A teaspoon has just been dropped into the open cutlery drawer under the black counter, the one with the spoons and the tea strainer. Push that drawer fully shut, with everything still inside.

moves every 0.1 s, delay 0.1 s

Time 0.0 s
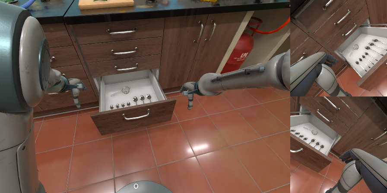C546 R553620359500600500490500600093t515490622i521603619m504605623r487605619l472601598e563514271 L422609356499600501509501400093t515510622i521397619m504395623r487394619l472398598e463512276

hold
L500506494500501497500
L499515486499503493500
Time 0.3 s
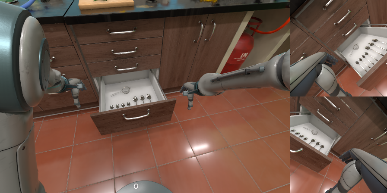C546 R553620359500600500490500600093t515490622i521603619m504605623r487605619l472601598e563514271 L422609356500600501509501400093t515510622i521397619m504395623r487394619l472398598e463512276

L499525476499505489500
L500532469500507486500
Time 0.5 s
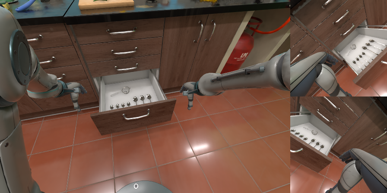C546 R553620359500600500490500600093t515490622i521603619m504605623r487605619l472601598e563514271 L422614352506600500506499400093t515510622i521397619m504395623r487394619l472398598e458511276

L503536465501508485500e447502504
L506538465502509485500e449509508
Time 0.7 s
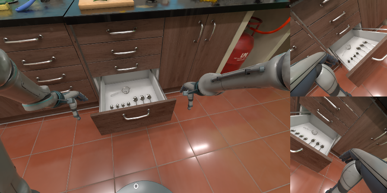C546 R553620359500600500490500600093t515490622i521603619m504605623r487605619l472601598e563514271 L422621344518598499500499400093t515510622i521397619m504395623r487394619l472398598e447510277

L511539467504509486500e447516510
L514539471507510488500e447523512
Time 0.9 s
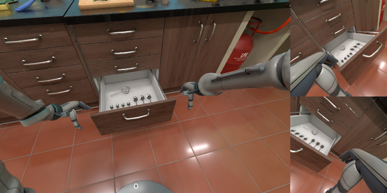C546 R553620359500600500490500600093t515490622i521603619m504605623r487605619l472601598e563514271 L425630337529596499493501400093t515510622i521397619m504395623r487394619l472398598e436512279

L518540477510510490500e449532515
L521541484512509492500
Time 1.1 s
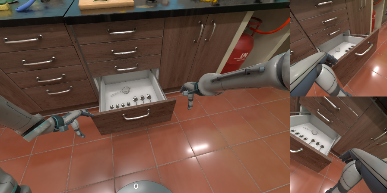C546 R553620359500600500490500600093t515490622i521603619m504605623r487605619l472601598e563514271 L429638331537593503486509401093t515510622i521397619m504395623r487394619l472398598e424517281

L523539493514507494500
L525537501516504495500
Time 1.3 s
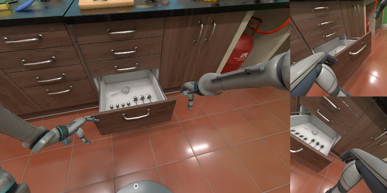C546 R553620359500600500490500600093t515490622i521603619m504605623r487605619l472601598e563514271 L432645329542591507481516403093t515510622i521397619m504395623r487394619l472398598e414525285

L525533507516500495500
L523528511516496494500
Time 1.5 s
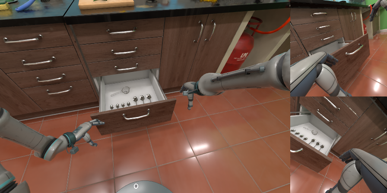C546 R553620359500600500490500600093t515490622i521603619m504605623r487605619l472601598e563514271 L440654330547586519480531407093t515510622i521397619m504395623r487394619l472398598e404536288

L519521512513494494500
L513514509510494494500
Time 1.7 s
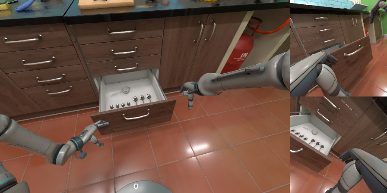C546 R553620359500600500490500600093t515490622i521603619m504605623r487605619l472601598e563514271 L443658332550582527483540410093t515510622i521397619m504395623r487394619l472398598e396549289

L507507506506496496500
hold
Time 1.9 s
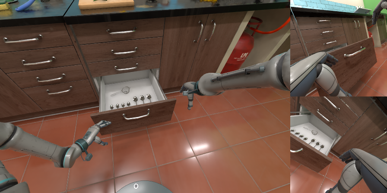C546 R553620359500600500490500600093t515490622i521603619m504605623r487605619l472601598e563514271 L447662335552577537491549413093t515510622i521397619m504395623r487394619l472398598e392558288

hold
L501500501
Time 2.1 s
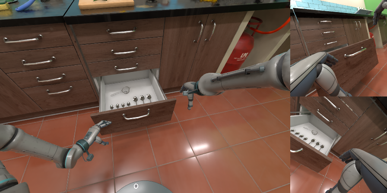C546 R553620359500600500490500600093t515490622i521603619m504605623r487605619l472601598e563514271 L447662335552576538491550414093t515510622i521397619m504395623r487394619l472398598e391561287

L499500508500499500500
L497500517500498500500
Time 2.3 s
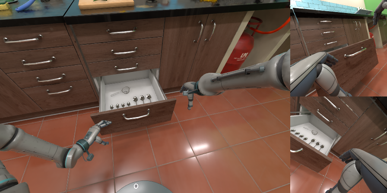C546 R553620359500600500490500600093t515490622i521603619m504605623r487605619l472601598e563514271 L447662336552576538491550414093t515510622i521397619m504395623r487394619l472398598e391561287

L496500526499497501500
L495499533499496502500
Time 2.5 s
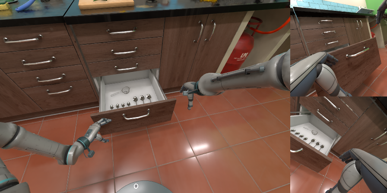C546 R553620359500600500490500600093t515490622i521603619m504605623r487605619l472601598e563514271 L446662340552576539493549413093t515510622i521397619m504395623r488396620l472399598e391561288

L492499544499495502500
L491500551499495502500r497494498
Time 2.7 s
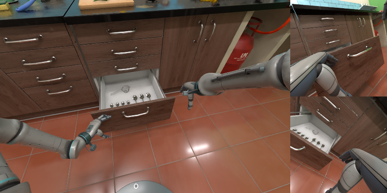C546 R553620359500600500490500600093t515490622i521603619m504605623r487605619l472601598e563514271 L445662348549577540495549413093t515510622i521397619m504395623r489400621l473401600e393560290

L491499553499494502500r497493498l498497498
L491499553499494502500r497492497
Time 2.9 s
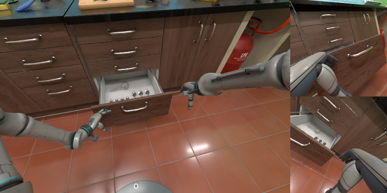C546 R553620359501600500490500600093t515490622i521603619m504605623r487605619l472601598e563514271 L443662359546578542498548412093t515510622i521397619m504395623r489399621l472400599e395561293

L491499552499494502500r497491497
L491499553499493502500r497491497
